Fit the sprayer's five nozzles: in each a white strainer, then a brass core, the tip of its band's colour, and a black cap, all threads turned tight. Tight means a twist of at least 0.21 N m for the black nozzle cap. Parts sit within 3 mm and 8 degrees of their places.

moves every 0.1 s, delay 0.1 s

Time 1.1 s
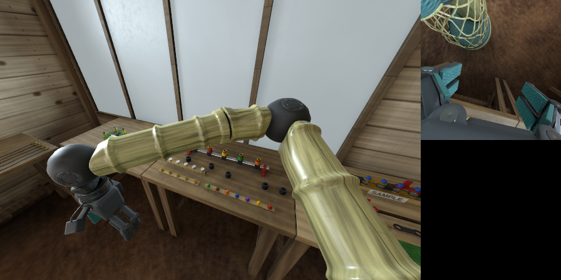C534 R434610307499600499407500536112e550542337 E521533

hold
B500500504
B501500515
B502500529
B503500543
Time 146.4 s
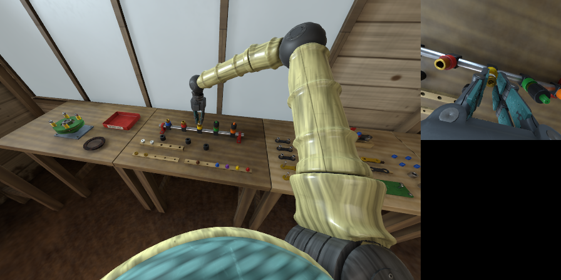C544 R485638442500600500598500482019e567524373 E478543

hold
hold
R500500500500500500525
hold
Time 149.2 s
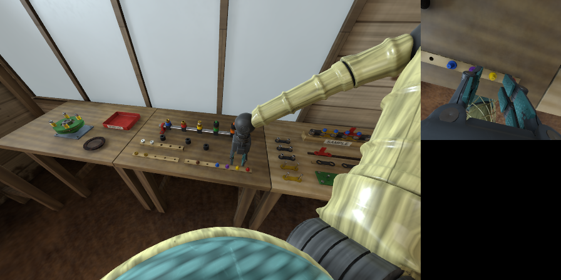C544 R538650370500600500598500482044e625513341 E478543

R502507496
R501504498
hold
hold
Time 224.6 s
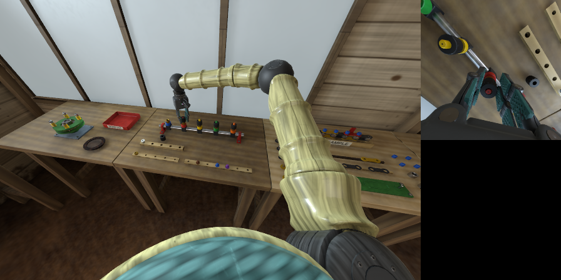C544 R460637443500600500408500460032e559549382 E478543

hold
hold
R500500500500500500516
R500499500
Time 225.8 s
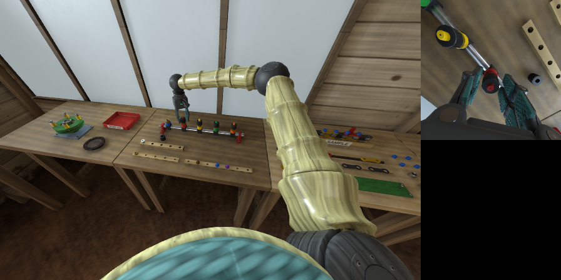C544 R458639447500600500408500460044e556551382 E478543

R499500500
hold
R500500499
hold
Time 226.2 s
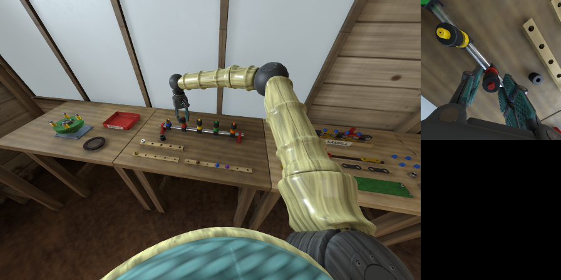C544 R458639447500600500408500460044e556551382 E478543

hold
hold
R500500500499510500481
R500500500499521500500e496492498
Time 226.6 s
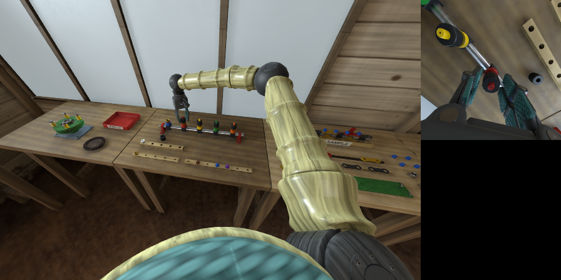C544 R458639447500600500407500462043e556551382 E478543

R499500499500535500500e494486497
R500499499500547500500
R500499500500552500500
R500500500500553500494e493487497
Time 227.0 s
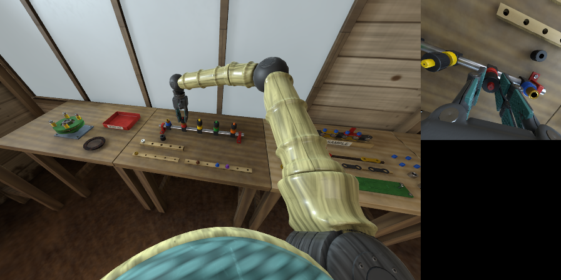C544 R458639447500600500402500519030e554547381 E478543

R501500500500553500500
R500500499500552499500
R501500499499552499500
R501500499499553500500
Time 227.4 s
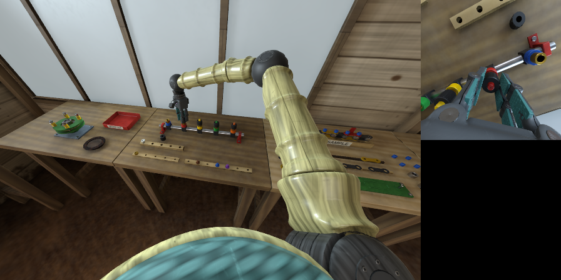C544 R458639447500600500445500583030e551542380 E478543

R501500499499553500500
R501500499499552499500e489487496
R501500499499552499500
R500500499499553499500
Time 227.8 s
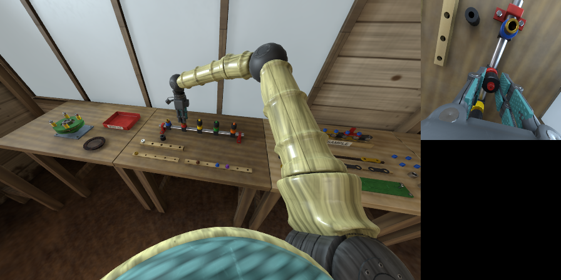C544 R458639447500600501521500598030e548537379 E478543

R501500499499553500500
R501501499499554500500e485485494
R501501499499555500500
R500501499499555500500
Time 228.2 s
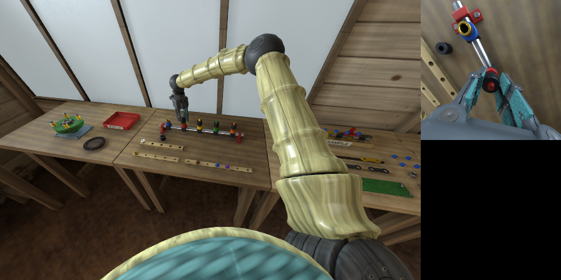C544 R458639447500600501586500552030e543531376 E478543

R501501499499555500500
R501501499499555500500
R501501499499555500500
R501501499499556500500e479486491
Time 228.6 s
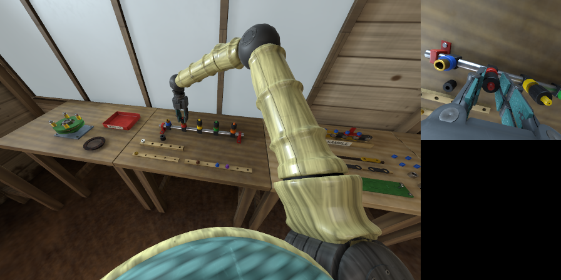C544 R458639447500600501596501472030e537525373 E478543

R501501499499556499500
R501502499499555499500
R501502499499555499500
R501502499499555499500e474490489
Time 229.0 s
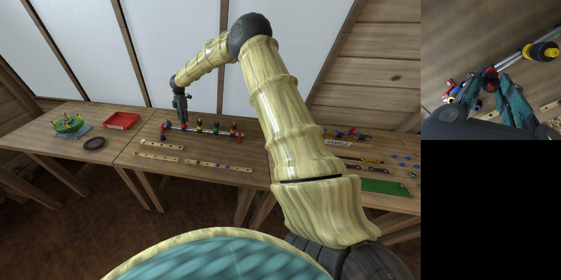C544 R458639447499600501543501410030e529519369 E478543

R501502499499550499500
R501502499499539499500e493500498
R501502499499521499514e511507506
R501502499499499500500e523512512
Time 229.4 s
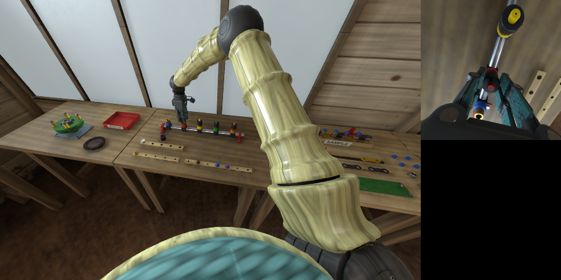C544 R458638447500600501479501402031e522516366 E478543

R500500499499477500500e531518516
R499499499499460500500
R500499500500450500500
R499499500500447500500
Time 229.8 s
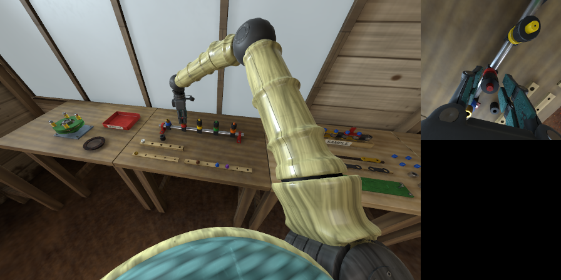C544 R458639447500600500519500402044e532522371 E478543

R499500499500447501500
R500500500500447501500
R501500500500447500500
R499499500501447501500
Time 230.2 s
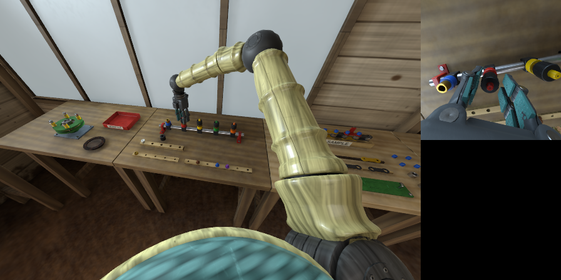C544 R458639447500600500584500446044e540528375 E478543

R499500500501447501500
R499499500500446500500e510513505
R500500499500446500500
R499500499500447500500
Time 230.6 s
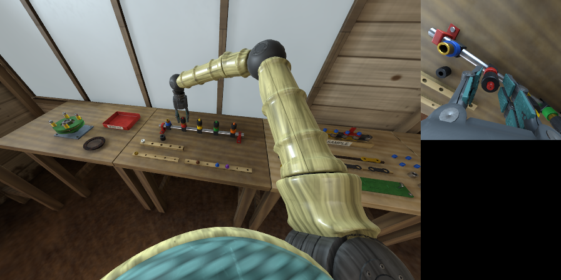C544 R458639447500600500597500524044e546535378 E478543

R500500500500447500500
R500500500500447501500
R500500500500447501500e507509503
R500499500501447500500
